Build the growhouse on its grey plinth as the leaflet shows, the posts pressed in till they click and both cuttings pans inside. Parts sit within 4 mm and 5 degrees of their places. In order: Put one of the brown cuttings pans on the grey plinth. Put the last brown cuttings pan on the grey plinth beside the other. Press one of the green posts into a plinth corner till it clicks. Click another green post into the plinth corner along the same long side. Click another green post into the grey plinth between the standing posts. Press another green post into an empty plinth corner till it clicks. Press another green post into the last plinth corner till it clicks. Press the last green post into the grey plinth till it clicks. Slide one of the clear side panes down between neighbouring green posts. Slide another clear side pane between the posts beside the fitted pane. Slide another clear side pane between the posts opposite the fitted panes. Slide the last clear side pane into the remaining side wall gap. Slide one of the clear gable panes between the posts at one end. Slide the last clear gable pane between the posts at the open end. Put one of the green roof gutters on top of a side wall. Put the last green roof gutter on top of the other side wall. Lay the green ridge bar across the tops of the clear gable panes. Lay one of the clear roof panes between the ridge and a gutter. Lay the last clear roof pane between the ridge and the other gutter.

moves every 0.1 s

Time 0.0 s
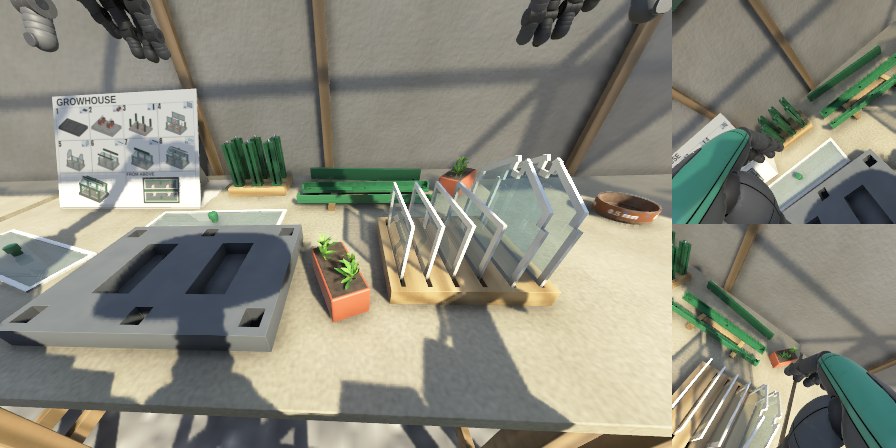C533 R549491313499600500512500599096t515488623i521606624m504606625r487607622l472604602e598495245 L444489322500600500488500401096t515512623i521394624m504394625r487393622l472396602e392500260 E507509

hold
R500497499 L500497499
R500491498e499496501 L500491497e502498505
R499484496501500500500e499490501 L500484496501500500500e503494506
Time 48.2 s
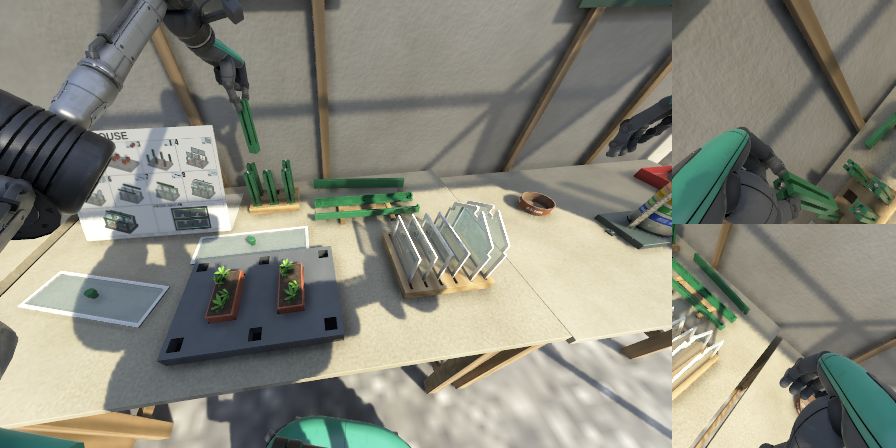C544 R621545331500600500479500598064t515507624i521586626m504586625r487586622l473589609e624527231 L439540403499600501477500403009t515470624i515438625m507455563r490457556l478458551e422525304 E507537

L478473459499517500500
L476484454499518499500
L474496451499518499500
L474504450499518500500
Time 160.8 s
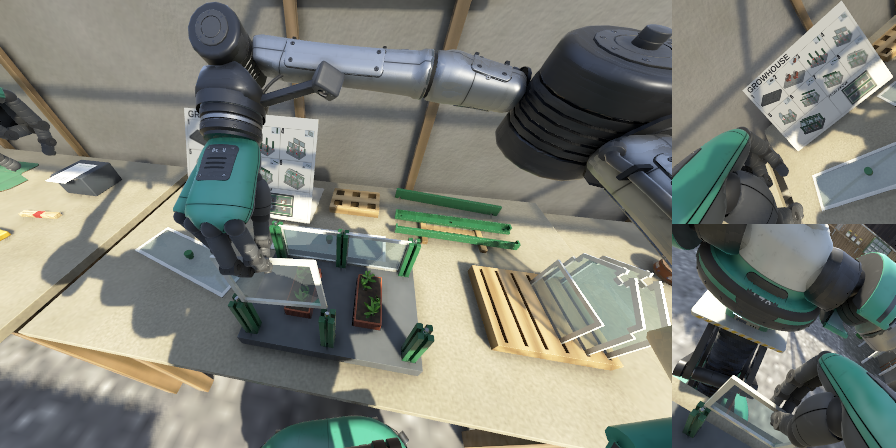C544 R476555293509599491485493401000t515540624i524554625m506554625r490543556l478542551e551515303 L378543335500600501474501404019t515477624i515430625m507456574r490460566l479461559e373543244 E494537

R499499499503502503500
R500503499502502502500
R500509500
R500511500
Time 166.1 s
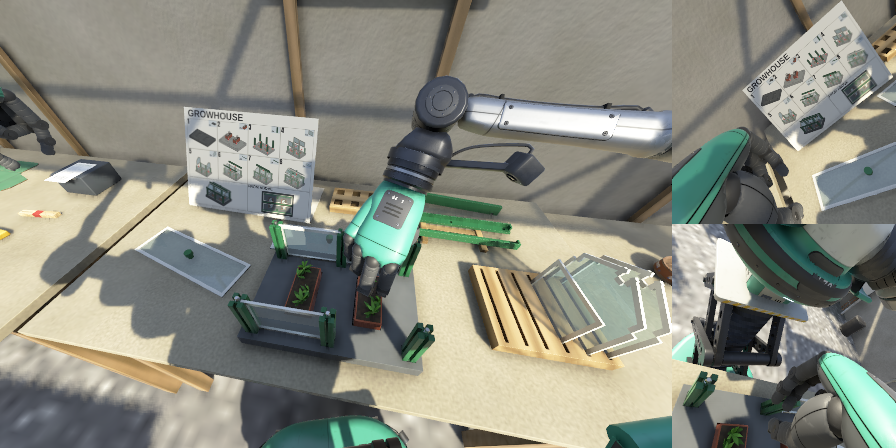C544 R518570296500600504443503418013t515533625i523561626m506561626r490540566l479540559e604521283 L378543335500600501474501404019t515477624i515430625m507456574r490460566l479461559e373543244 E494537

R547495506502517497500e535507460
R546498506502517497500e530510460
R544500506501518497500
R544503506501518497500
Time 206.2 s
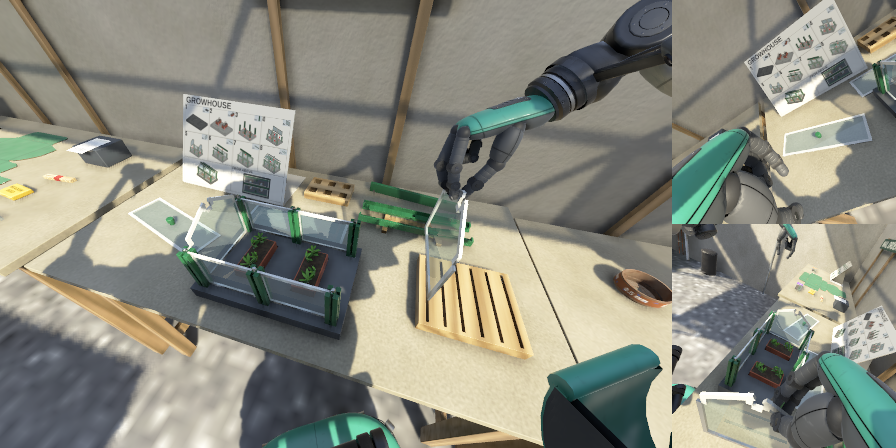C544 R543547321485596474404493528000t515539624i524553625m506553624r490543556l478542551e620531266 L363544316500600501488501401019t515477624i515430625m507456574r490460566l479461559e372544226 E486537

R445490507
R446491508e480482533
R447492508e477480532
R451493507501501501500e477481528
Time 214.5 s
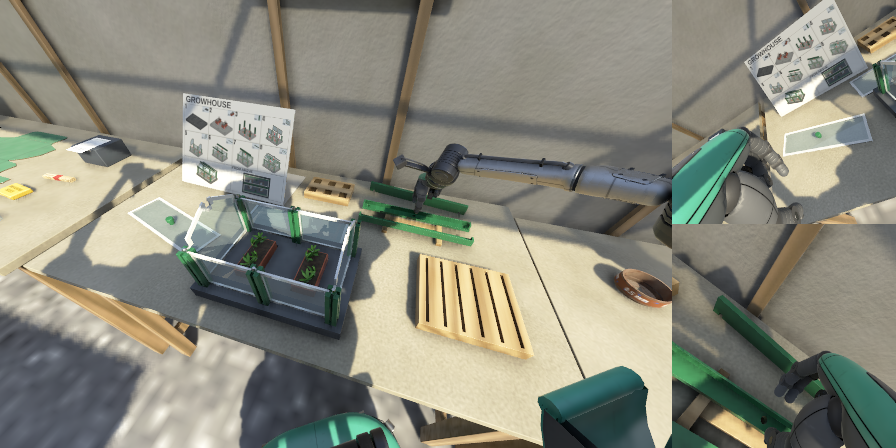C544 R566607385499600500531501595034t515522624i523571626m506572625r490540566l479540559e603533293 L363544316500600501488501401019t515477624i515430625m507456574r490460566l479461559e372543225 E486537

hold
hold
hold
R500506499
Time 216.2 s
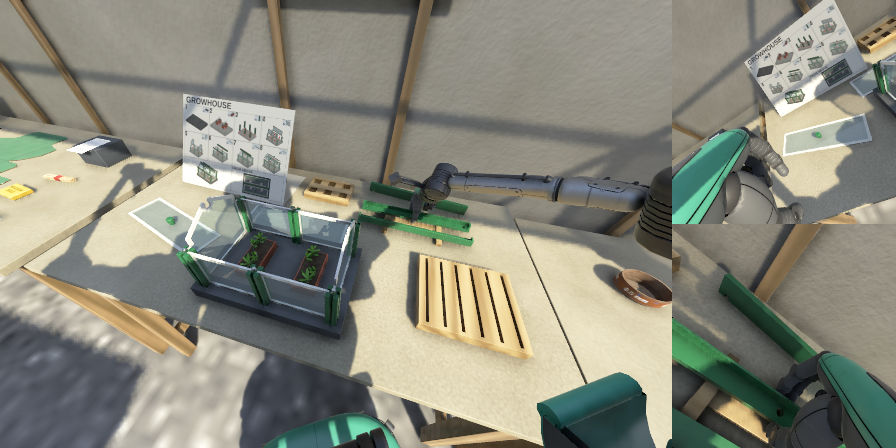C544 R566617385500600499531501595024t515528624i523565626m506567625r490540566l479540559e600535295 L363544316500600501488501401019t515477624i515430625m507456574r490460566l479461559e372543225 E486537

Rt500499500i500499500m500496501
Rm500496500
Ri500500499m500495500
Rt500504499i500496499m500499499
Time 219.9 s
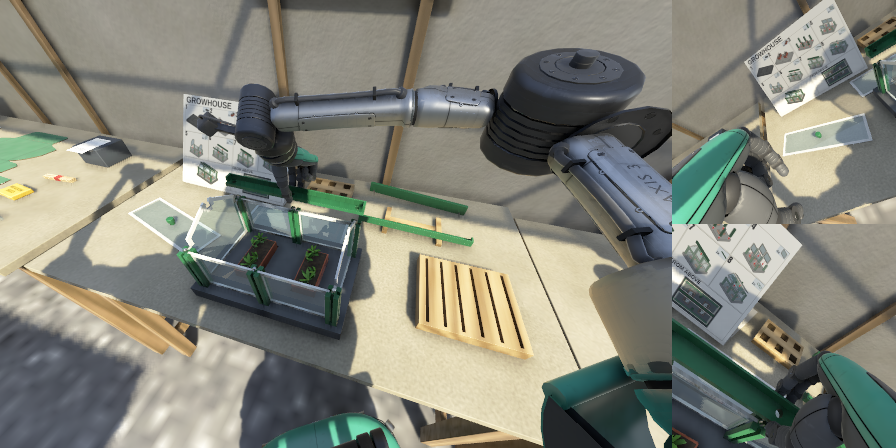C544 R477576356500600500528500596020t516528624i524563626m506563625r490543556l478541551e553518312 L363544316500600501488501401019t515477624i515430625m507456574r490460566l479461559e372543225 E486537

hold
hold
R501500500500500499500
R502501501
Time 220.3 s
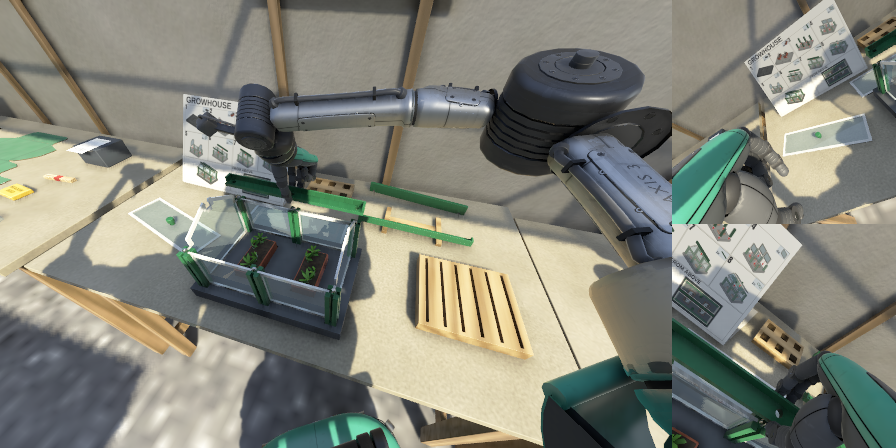C544 R477576356500600500528500596020t516528624i524563626m506563625r490543556l478541551e553518312 L363544316500600501488501401019t515477624i515430625m507456574r490460566l479461559e372543225 E486537

R502505501500500499500
R501509500t501512497i499492498
R500510499
R500508499
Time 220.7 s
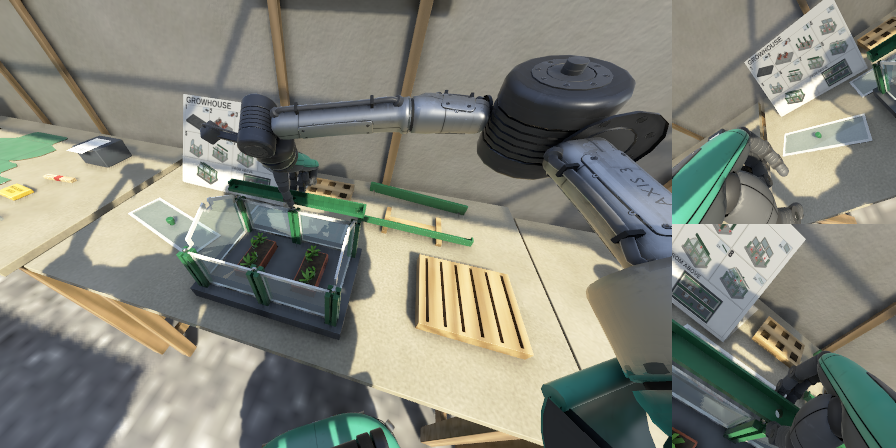C544 R477579356501600500528500596020t516528624i524562626m506563625r490543556l478541551e552519312 L363544316500600501488501401019t515477624i515430625m507456574r490460566l479461559e372543225 E486537

R500506498
R499505497
R499503495
R499502494
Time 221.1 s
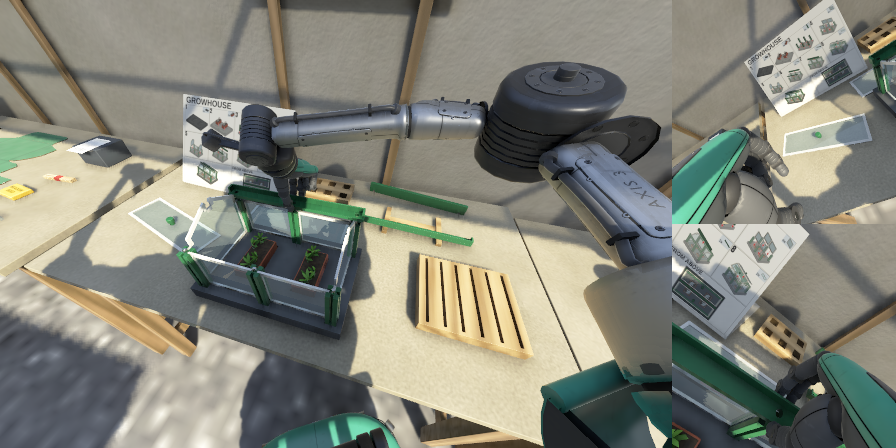C544 R477582355501600500528500596020t515528624i524562626m506563625r490543556l478541551e552520312 L363544316500600501488501401019t515477624i515430625m507456574r490460566l479461559e372543225 E486537

R499502496
R500503499
R500504501
R501503502
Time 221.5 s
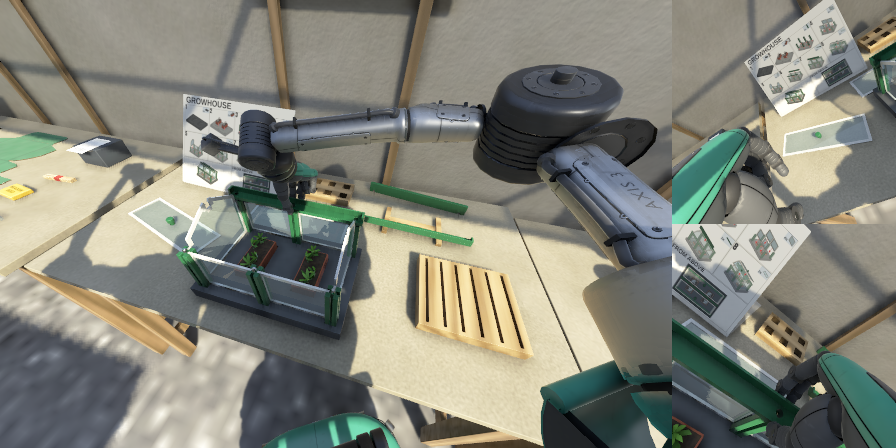C544 R477583354501600500528500596020t515528624i524562626m506563625r490543556l478541551e552521313 L363544316500600501488501401019t515477624i515430625m507456574r490460566l479461559e372543225 E486537

R501503503
R501504503
R500503501
R500501499
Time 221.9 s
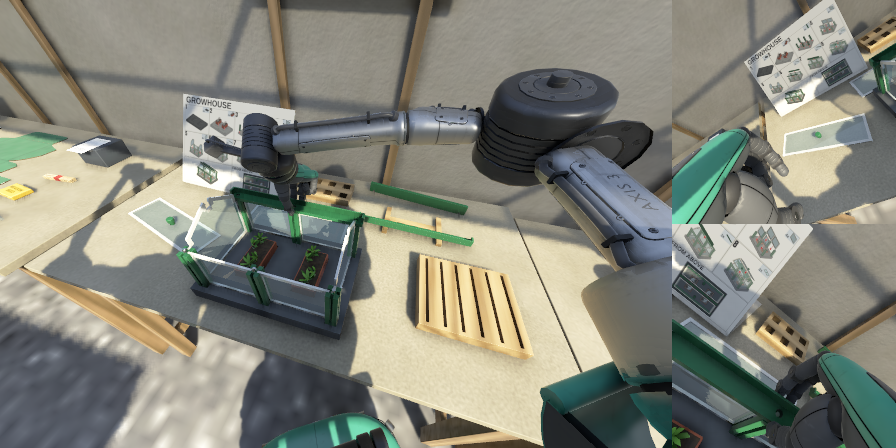C544 R477584355501600500528500596020t515528624i524562626m506563625r490543556l478541551e552522313 L363544316500600501488501401019t515477624i515430625m507456574r490460566l479461559e372543225 E486537

R500500498
hold
hold
hold
Rt500506499i499496499m500498500
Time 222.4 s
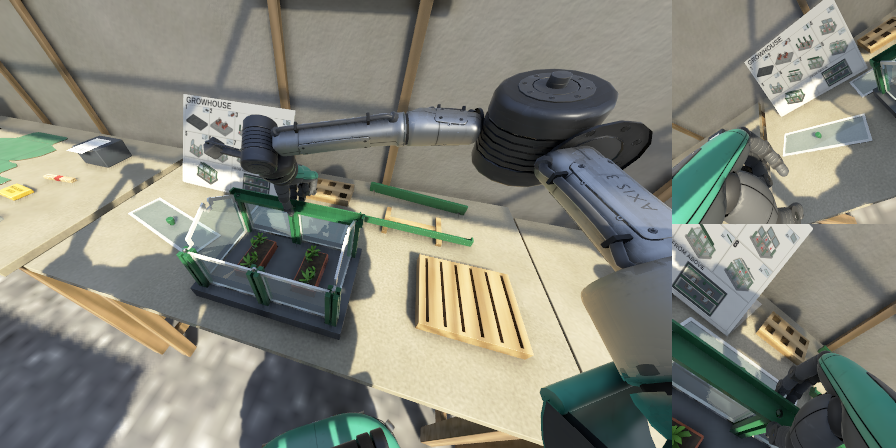C544 R477584354501600500528500596021t515527625i524563626m506563626r490543556l478541551e552522313 L363544316500600501488501401019t515477624i515430625m507456574r490460566l479461559e372543225 E486537

Rt500501500i500500501m500500501
Rt500499500i500501500m500501500
Rt500499500i500502500m500502500
Rt500498500i500502499m500503499
Rt500497500i500503500
Rt500494500i500508500m500506500r500499502l500500502
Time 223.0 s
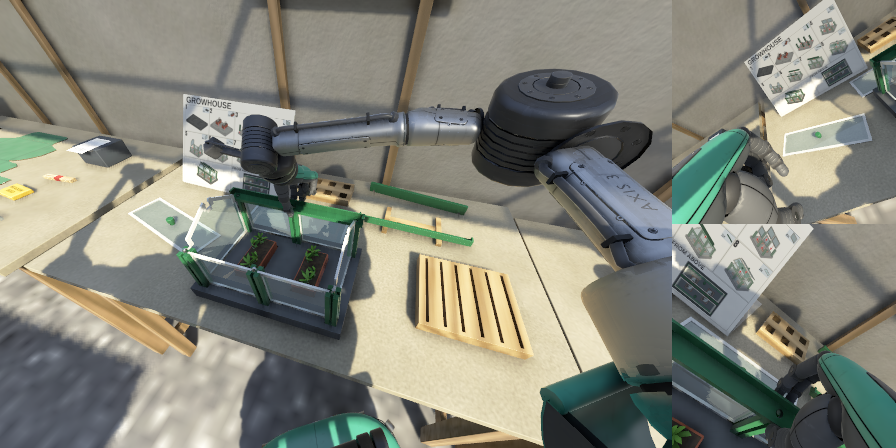C544 R477584354501600500528500596026t515525625i524566626m506566625r490543556l478541551e552522313 L363544316500600501488501401019t515477624i515430625m507456574r490460566l479461559e372543225 E486537

Rt500496500i500506500m500505500r500498506l500499503
Rt500499500l501498506
Rl501498505
Rr500500502l500500503
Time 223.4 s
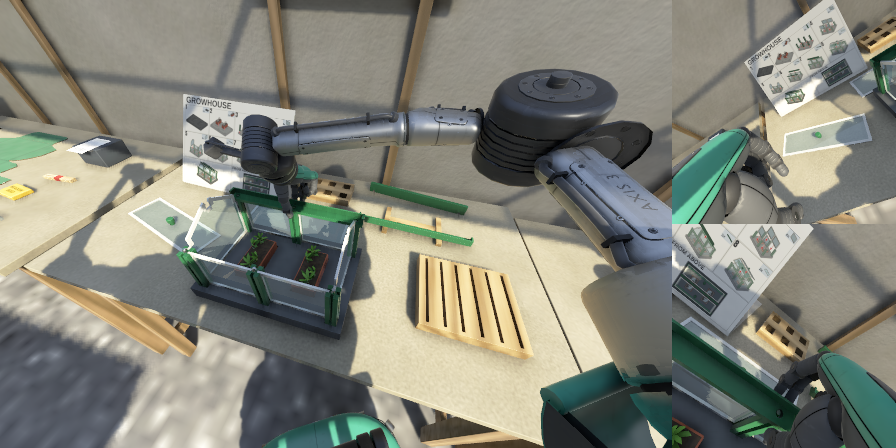C544 R477584354501600500528500596034t515522625i524571626m506571625r490541562l479539557e552522313 L363544316500600501488501401019t515477624i515430625m507456574r490460566l479461559e372543225 E486537

Rr500500502l500500502
R500495499r500500502l500500502
R500488499r500500502
R505481501r500500502e505489498
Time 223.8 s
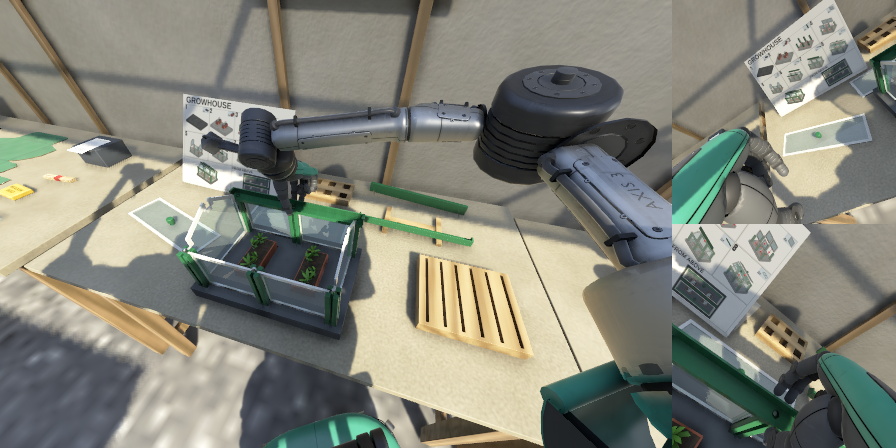C544 R477581354501600500528500596034t515522625i524571626m506571625r490541565l478539559e552521313 L363544316500600501488501401019t515477624i515430625m507456574r490460566l479461559e372543225 E486537

R514478503e514487497
R527480505e526489496
R540484507e538492494
R549489508
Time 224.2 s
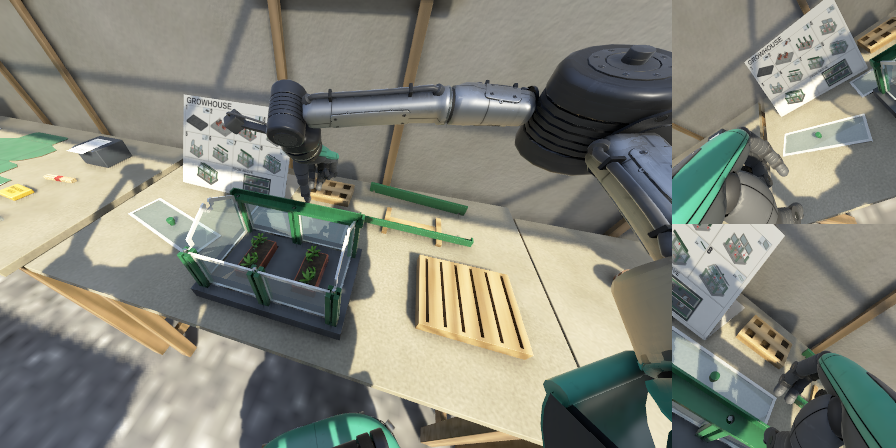C544 R490574357501600500528500596034t515522625i524571626m506571625r490540566l478539559e563517311 L363544316500600501488501401019t515477624i515430625m507456574r490460566l479461559e372543225 E486537

R552493509499501500500
R552497509
R552501510500501500500e543504485
R551507510e539505483
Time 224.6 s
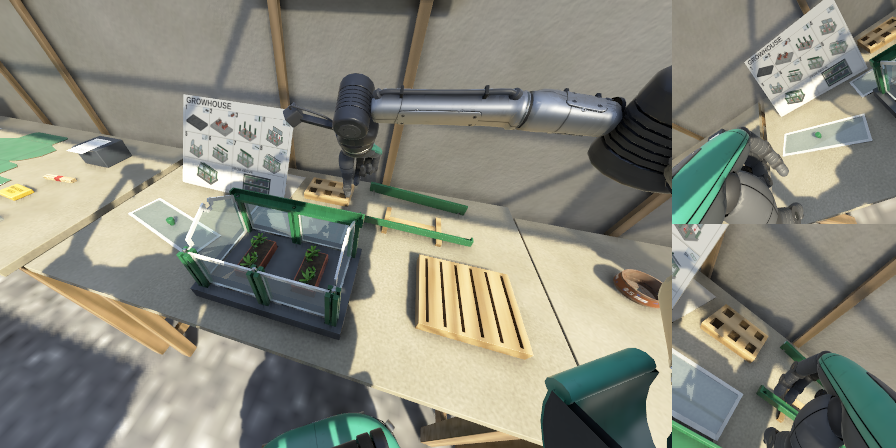C544 R512573361500600500529500596034t515522625i524571626m506571625r490540566l478539559e582518305 L363544316500600501488501401019t515477624i515430625m507456574r490460566l479461559e372543225 E486537

R549514509500501500500e536508482
R547519509
R545525509500501500500
R543529509
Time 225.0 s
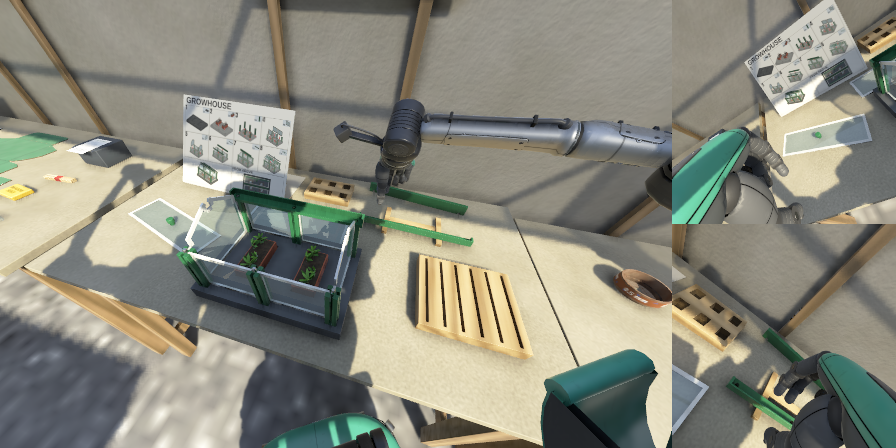C544 R532582364500600500530500595034t515522625i524571626m506571625r490540566l478539559e596523297 L363544316500600501488501401019t515477624i515430625m507456574r490460566l479461559e372543225 E486537

R541531509500501500500
R541532510
R540533509500501500500
R538533509
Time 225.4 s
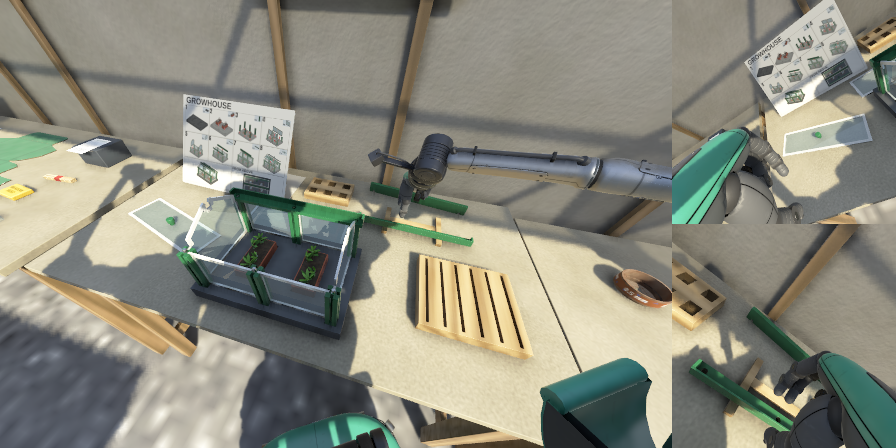C544 R550596368500600499532501595034t515522625i524571626m506571625r490540566l478539559e605529290 L363544316500600501488501401019t515477624i515430625m507456574r490460566l479461559e372543225 E486537

R536532509e510507490
R529527507
R520520504
R511512503
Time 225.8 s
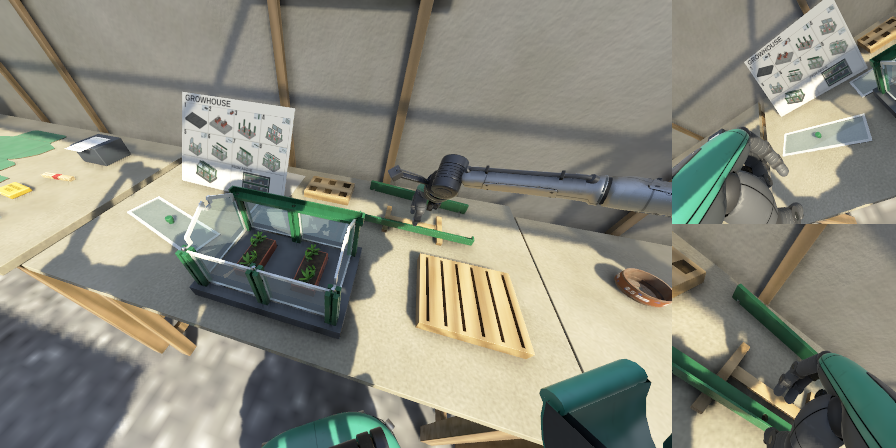C544 R561606370500600499532501595034t515522625i524571626m506571625r490540566l478539559e608531286 L363543316500600501488501401019t515477624i515430625m507456574r490460566l479461559e372543225 E486537

R505506500
hold
R500499500
hold
R499502500
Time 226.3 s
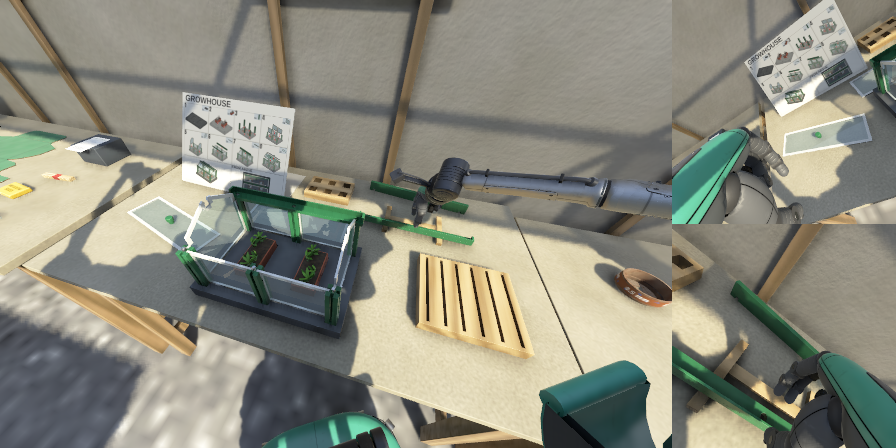C544 R561607370500600499532501595034t515522625i524571626m506571625r490540566l478539559e609532286 L363543316500600501488501401019t515477624i515430625m507456574r490460566l479461559e372543225 E486537

R499508500
R500514500
R500516500501501500500
R500516500
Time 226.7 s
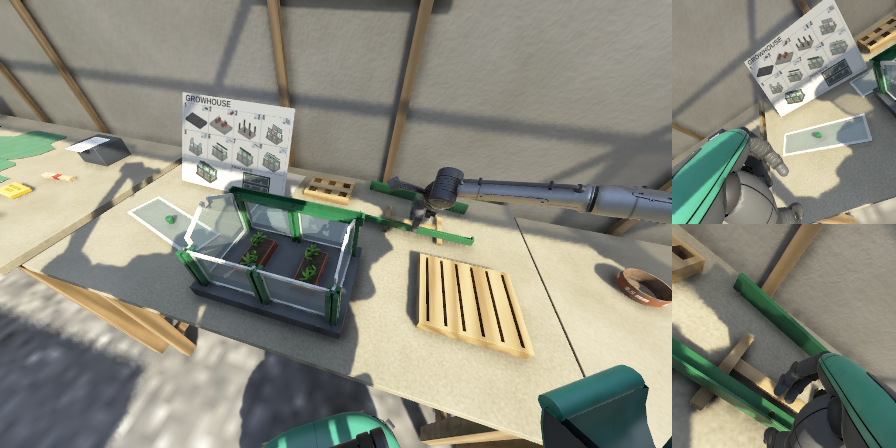C544 R561613370500600500532500595034t515522625i524571626m506571625r490540566l478539559e608533288 L363543316500600501488501401019t515477624i515430625m507456574r490460566l479461559e372543225 E486537

R500515500
R500510500
R500504500
hold
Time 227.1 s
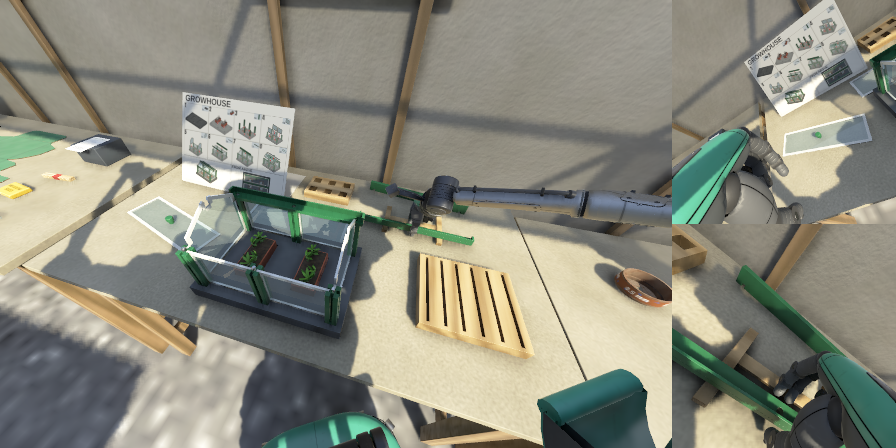C544 R561617371500600500532500595034t515522625i524571626m506571625r490540566l478539559e607535289 L363543316500600501488501401019t515477624i515430625m507456574r490460566l479461559e372543225 E486537

hold
Rt500507500i499493500m500495500
hold
Rt500506500i500492500m500495500
Rt500506500i500492500m500495500
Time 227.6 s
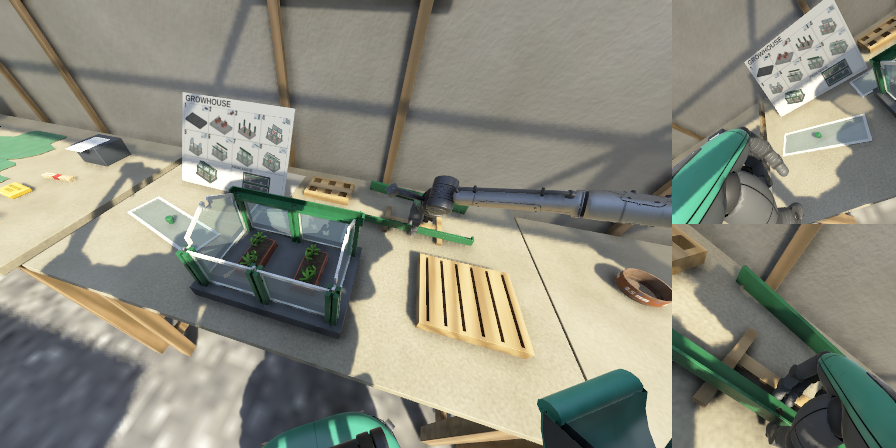C544 R561617371500600500532500595022t515528625i524565626m506566626r490540566l478539559e607535289 L363543316500600501488501401019t515477624i515430625m507456574r490460566l479461559e372543225 E486537

Rt500500499i500498499m500495500
Rm500494500
Rt500508498i499494498m500499499
Rt501514497i499492498m500498498r500500498l501500498
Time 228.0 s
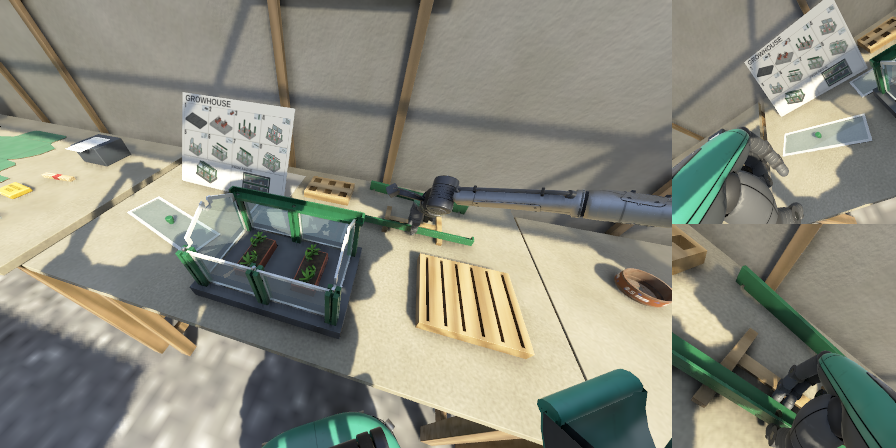C544 R561617371500600500532500595021t515527625i524562626m506563626r490540566l478539559e607535289 L363543316500600501488501401019t515477624i515430625m507456574r490460566l479461559e372543225 E486537

Rt501517496i499491498m500497497r500500497
Rm500495498l501500497
Rr500500497
Rt502514496r500500497l500500498
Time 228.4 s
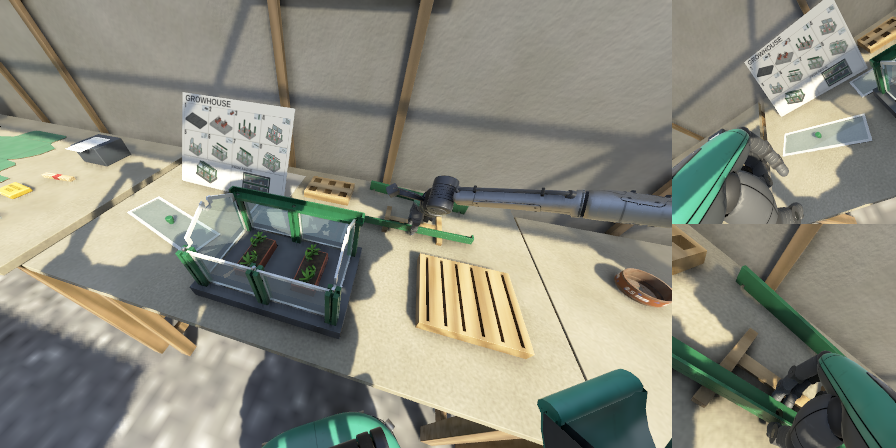C544 R561617371500600500532500595019t515529625i524562626m507564625r490540562l479539556e607535289 L363543316500600501488501401019t515477624i515430625m507456574r490460566l479461559e372543225 E486537

Rl500500498
Ri498491497r500500497l500501498
hold
R500496500r500501497l500501498
R499488499
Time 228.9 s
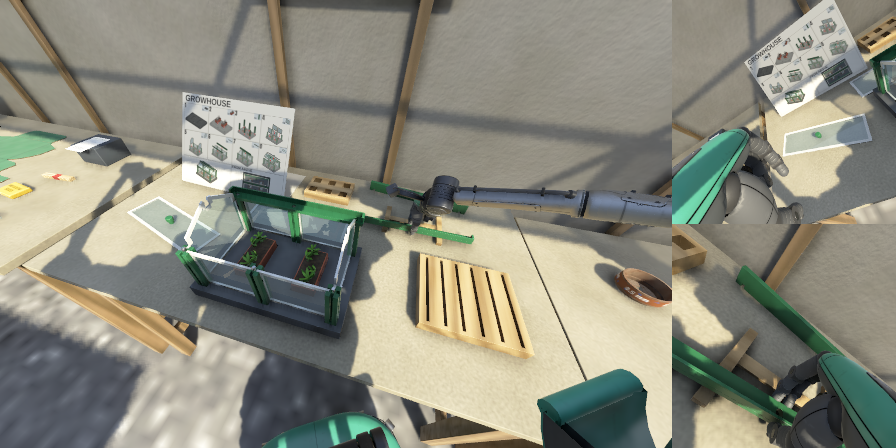C544 R561616370500600500532500595019t515529624i524562626m507564625r490541559l479540553e607535288 L363543316500600501488501401019t515477624i515430625m507456574r490460566l479461559e372543225 E486537

R494478497
R485470492r500501498l500501498
R476465487e499488500
R470463483499499500500
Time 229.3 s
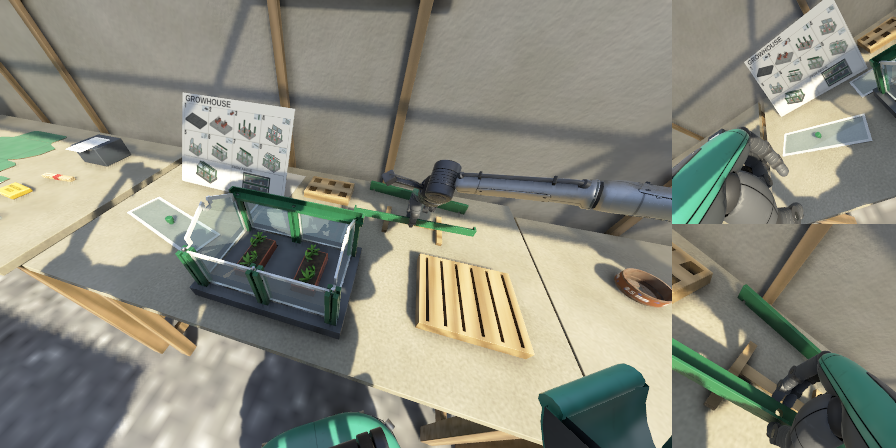C544 R555605368500600500532500595019t515529624i524562626m507564625r490542556l478542551e608532288 L363544316500600501488501401019t515477624i515430625m507456574r490460566l479461559e372543225 E486537

R467462482t503514497r499502499
R466465480
R465464481
R465465481500499500500e488486511
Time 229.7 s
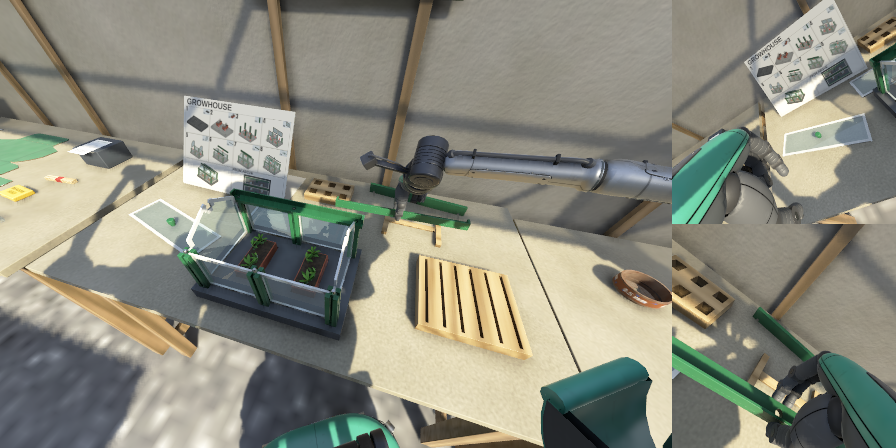C544 R541591360500600500532500595019t515528625i524562626m507563625r490543555l478542551e605529291 L363545317500600501488501401019t515477624i515430625m507456574r490460566l479461559e372543225 E486537

R465465480e485483512
R464465479
R463465479
R464469478499499500500
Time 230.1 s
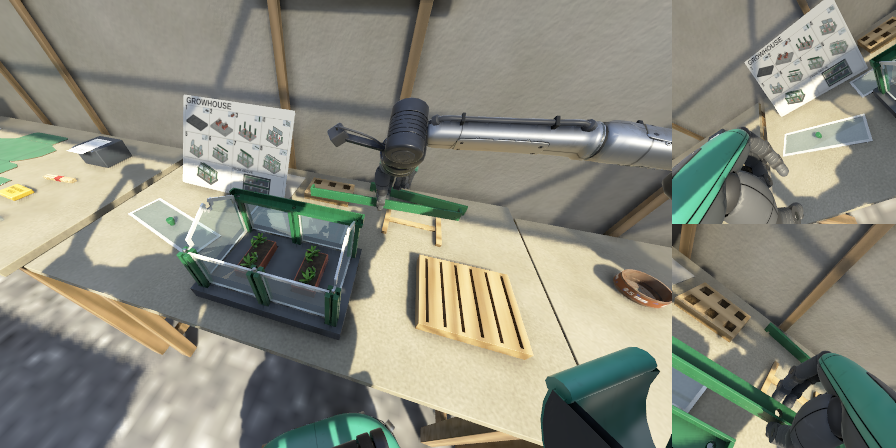C544 R525576352500600500531500595019t515528625i524562626m507563625r490543555l478542551e598521296 L363544316500600501488501401019t515477624i515430625m507456574r490460566l479461559e372543225 E486537

R463471477e475480513
R461473476
R460476475
R459482473
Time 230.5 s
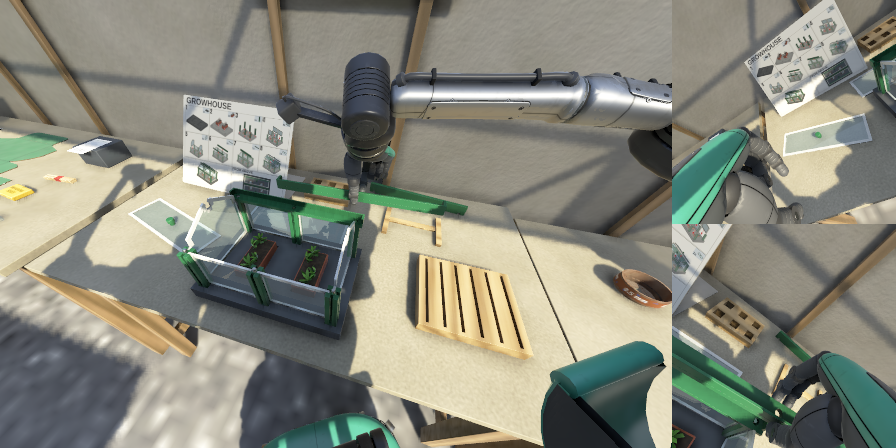C544 R509564342500600500530500595019t516528625i524562626m507563625r490543555l478542551e586514302 L363544316500600501488501401019t515477624i515430625m507456574r490460566l479461559e372543225 E486537

R458488471500499500500
R457495470e459488511
R457501470e457491510
R458507470e454494508
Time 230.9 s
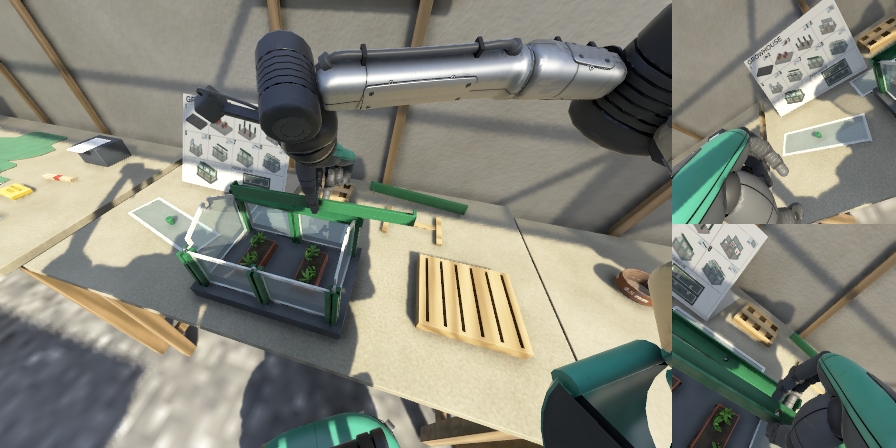C544 R490561329500600500529500596019t516528625i524562626m507563625r490543555l478542551e568509307 L363544316500600501488501401019t515477624i515430625m507456574r490460566l479461559e372543225 E486537

R458511470e455496506
R460517470499499500500e453491500
R462519472e453493497
R465520474e457500497
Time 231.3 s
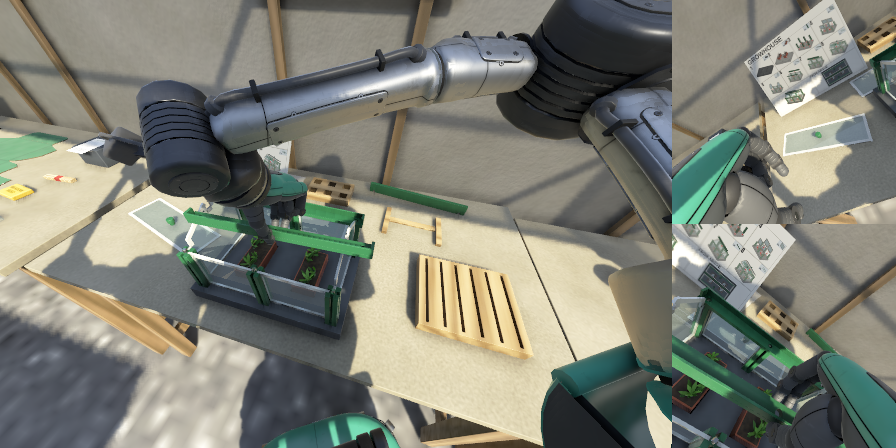C544 R473568317500600500529500596019t516528625i524562626m507563625r490543555l478542551e548506308 L363544316500600501488501401019t515477624i515430625m507456574r490460566l479461559e372543225 E486537

R472519479
R481516485
R490511492
R496505497
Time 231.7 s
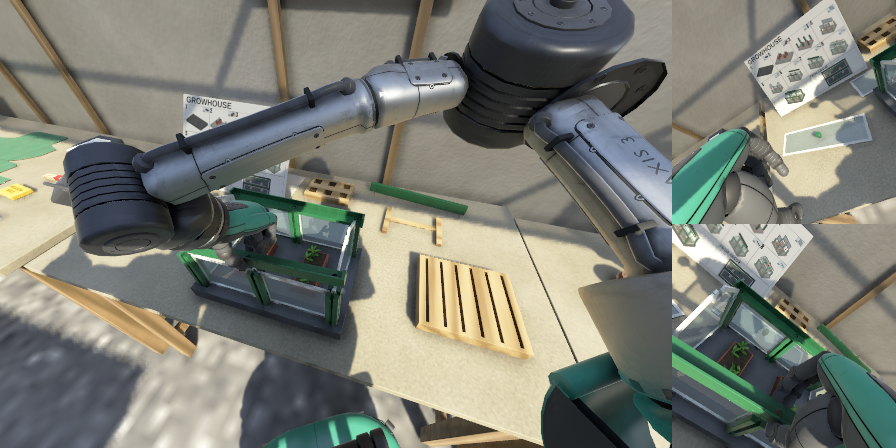C544 R464575310500600500529500596019t516528625i524562626m507563625r490543555l478542551e537509307 L363544316500600501488501401019t515477624i515430625m507456574r490460566l479461559e372543225 E486537

hold
hold
hold
hold
R501499500500502502500
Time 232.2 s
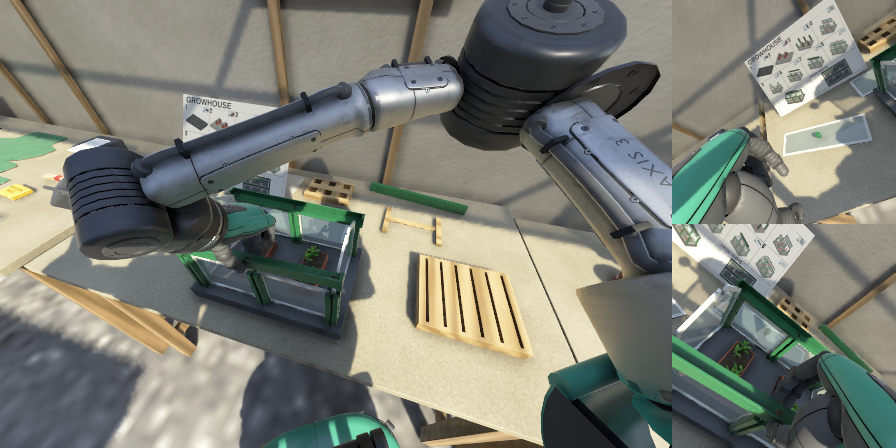C544 R463575310500600500529500596019t516528625i524562626m507563625r490543555l478542551e536509308 L363544316500600501488501401019t515477624i515430625m507456574r490460566l479461559e372543225 E486537

R502500500500503504500
R502504500
R501508500
R500510500
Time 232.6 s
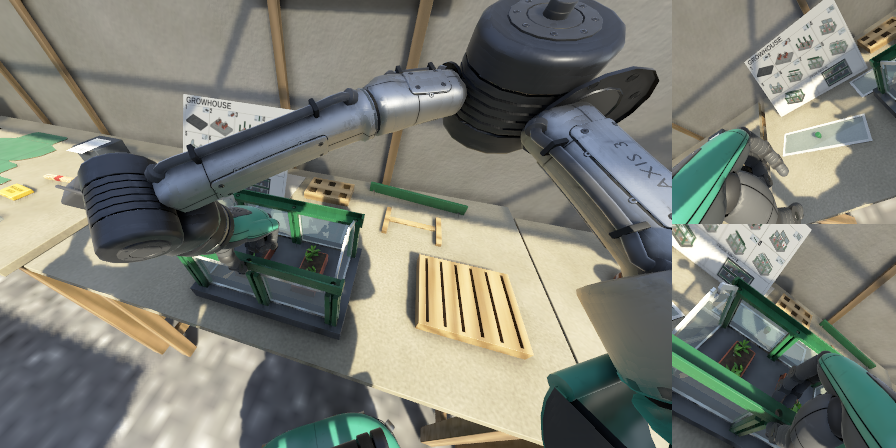C544 R464577310496600500531502595019t516528625i524562626m507563625r490543555l478542551e537510308 L363544316500600501488501401019t515477624i515430625m507456574r490460566l479461559e372543225 E486537

R500509500
R500507501
R501505503
R502503505
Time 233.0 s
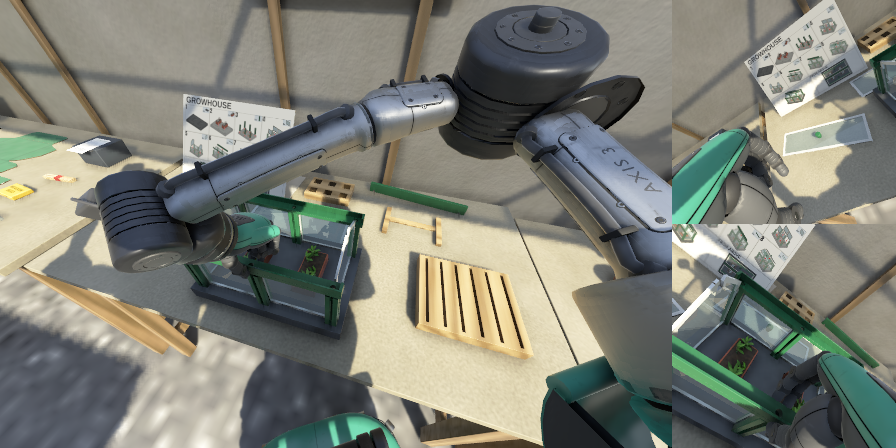C544 R464581311497600500531501595019t516528625i524562626m507563625r490543555l478542551e537512309 L363544316500600501488501401019t515477624i515430625m507456574r490460566l479461559e372543225 E486537

R502502505
R501502503t501514496i499490497m499496499
R500503501
R500503499
